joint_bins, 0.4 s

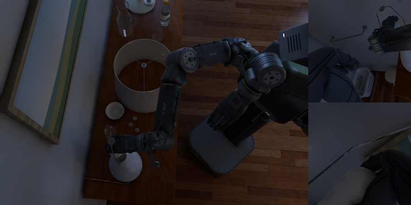R joints 119 18 -124 69 59 -77 84, 712 -218 527, 27 -39 -88, 77 -46 44, 57, tips 12 6 104, 18 75 105, 3 76 105, -11 70 102, -23 70 91. L joints 169 1 -123 72 -39 81 -127, 409 -45 761, 0 0 -100, -100 0 0, 81, tips 13 10 103, 18 -89 104, 3 -89 105, -11 -90 102, -24 -88 86. Torso joints 945. Camera 743 23 1554, -24 -27 -93, -76 65 1

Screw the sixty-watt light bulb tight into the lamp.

130 82 74 73 190 122 136 134 128 120 129 129 134 128 128 130 128 128 128 128 128 128 128 128 127 128 127 128 128 128 255 128 128 128 128 128 128 128 128 128 128 128 128 128 128 128 128
